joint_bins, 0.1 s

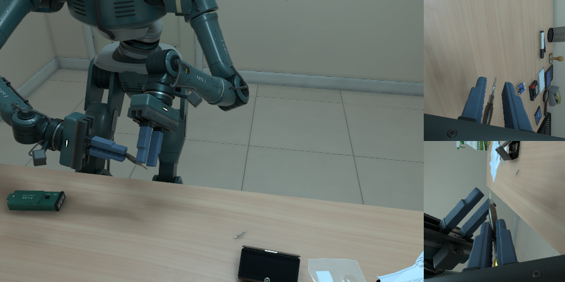R joints 66 10 -86 65 -25 31 -19, 524 171 127, 5 98 -19, 28 -19 -94, 7. L joints 23 27 -16 119 16 -84 92, 545 238 136, 76 -1 -65, 59 -40 70, 22. Torso joints 324. Camera 1139 472 631, -80 -14 -58, -17 99 0

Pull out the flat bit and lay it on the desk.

128 128 128 128 128 128 128 1 127 128 129 127 131 131 127 52 128
